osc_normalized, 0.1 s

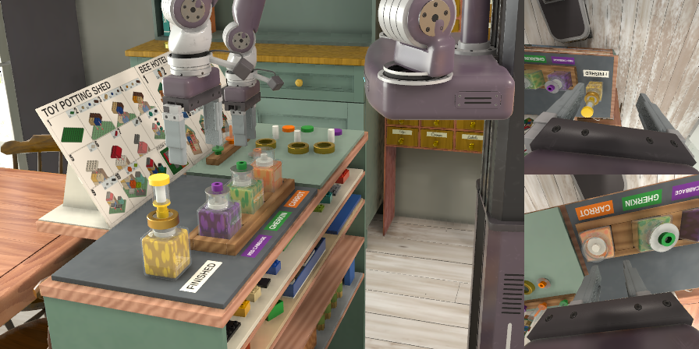R 421 -59 1021, -1 0 -100, 21 98 0, 42. L 414 393 1154, 1 0 -100, 34 94 0, 94. Base. Camera 120 1490 1534, 16 -92 -36, -99 -15 -4

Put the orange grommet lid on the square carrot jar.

[0.014, -0.133, -0.023, 0.000, 0.000, 0.000, 0.11, 0.000, 0.000, 0.000, 0.000, 0.000, 0.000, -1.00, 0.000, 0.000, 0.000]
